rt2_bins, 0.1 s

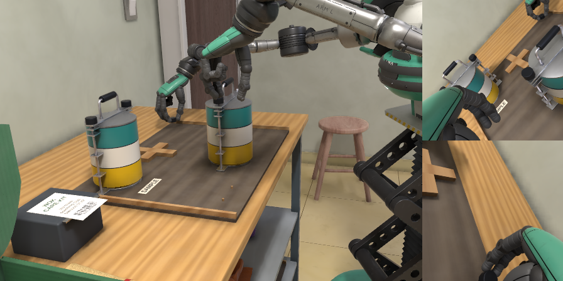R 689 -297 866, 0 0 -100, 94 33 0, 17, tips 15 29 125, 24 60 125, 6 62 126, -10 40 61, -21 40 55. L 559 199 1048, 0 1 -100, -77 64 1, 40, tips 15 -19 124, 24 -74 125, 7 -74 125, -10 -40 66, -22 -39 59. Base. Camera 649 1037 1241, -6 -94 -33, -100 8 -5

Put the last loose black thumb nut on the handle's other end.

0 119 140 137 128 128 124 251 128 128 128 128 128 128 128 127 127 128 128 128 128 128 128 128 128 128 128 128 128 150 128 128 128 128 128 128 128 128 128 128 128 128 128 128 128 128 128 128
